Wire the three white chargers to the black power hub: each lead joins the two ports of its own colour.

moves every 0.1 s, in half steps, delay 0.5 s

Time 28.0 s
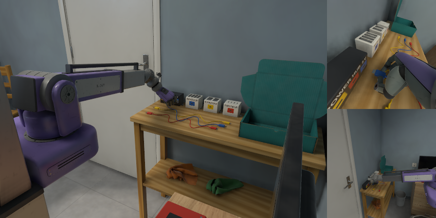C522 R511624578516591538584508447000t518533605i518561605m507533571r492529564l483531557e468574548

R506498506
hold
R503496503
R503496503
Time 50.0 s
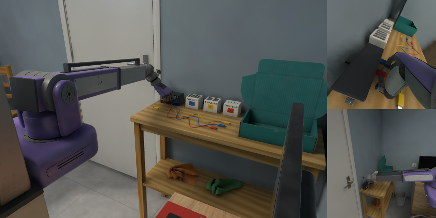C522 R506623591509596527582509443000t517535604i519561604m507533570r492529564l483530557e468571567

R506506506517500492500
R507502507496500504500
R507498507479500513500
R506494508472500517500
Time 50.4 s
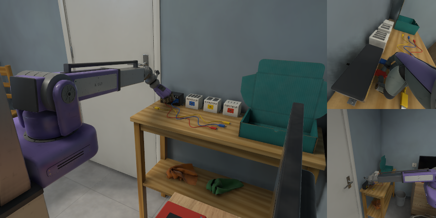C522 R506624591518588543583510445000t517535604i519561604m507533570r492529564l483530557e463575559

R507494510470500518500
R508492508472500517500
R507494507482500510500
R504498507500500500500t504521485i505478483
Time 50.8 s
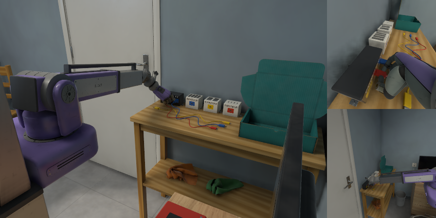C522 R506624591517589541583510445000t517535604i519561604m507533570r492529564l483530557e464575559

R504502504514500492500
R504504504520500489500
R504504504516500490500
R504502507
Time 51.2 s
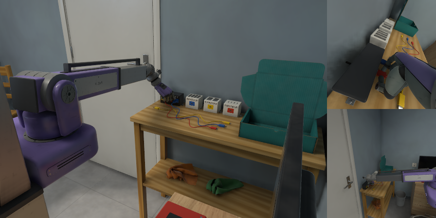C522 R506624591509596528582509443000t516535604i519561604m507533570r492529564l483530557e468571567

hold
hold
R501502501t504517490i504483489
Rt501506497i501494497r500500499l501500500
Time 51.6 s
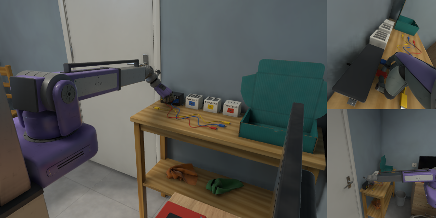C522 R506624591515591538582510444000t516535604i519561604m507533570r492529564l483530557e465573562

R501502501t499500500i500501500r500499500l500499500
R500502500t500499500r499500500l500500501
R500502497r500501500l500500501
Rt500498500i500501500r500501500l500501500
Rt500496501i500502501
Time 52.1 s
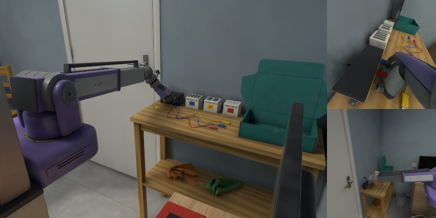C522 R506624591515591539583510444000t516535604i518561604m507533570r492529564l483530557e465573561

R500498497t500492501i499506501m500500505r500500503l501500503
R497498494t501493500i499507501m500502509r500501507l500500505
R497498492t501497499i498507501m500502509r500501506l500501509
Rt501500499m500503509l500501505
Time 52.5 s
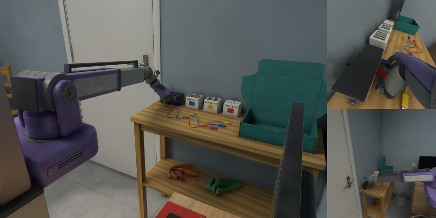C522 R506624591515591538583510444000t516533604i518564604m507533570r492529565l482530557e465574561

R500500492i499505501m500501503r499501503l500501504
Rm500501503r499501503l500501503
Ri499504501m500501503r499501503
Rr500501503l500501502
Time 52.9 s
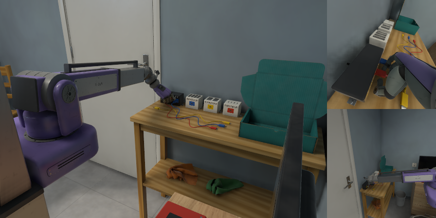C522 R506624591515591538583509444011t516526605i518568605m507534578r492530570l482531562e464574561

Rm499501503l500501502
Rr500500502l500501502
Ri499503502m500500502r500500502l501500503
Rl500500501
